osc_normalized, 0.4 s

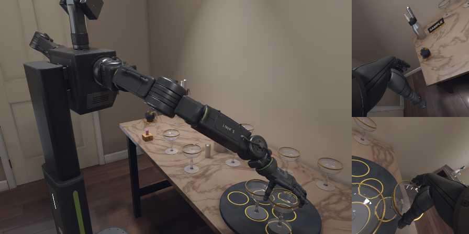R 280 -779 147, 3 -6 -100, 50 -86 7, 81, tips 5 -12 102, 20 88 103, 2 89 103, -13 84 101, -24 97 79. L 389 413 232, 0 0 -100, -100 0 0, 81, tips 13 10 103, 18 -89 104, 3 -90 105, -11 -90 102, -24 -88 86. Base. Camera -411 -1035 675, 64 68 -35, 72 -69 -2

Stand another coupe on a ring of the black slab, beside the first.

[0.002, 0.009, -0.020, 0.000, 0.000, 0.000, -0.80, 0.000, 0.000, 0.000, 0.000, 0.000, 0.000, 0.000, 0.000, 0.000, 0.000, 0.000, 0.000, 0.000, 0.000, 0.000, 0.000, 0.000, 0.000, 0.000, 0.000, 0.000, -1.00, 0.000, 0.000, 0.000, 0.000, 0.000, 0.000, 0.000, 0.000, 0.000, 0.000, 0.000, 0.000, 0.000, 0.000, 0.000, 0.000, 0.000, 0.000]
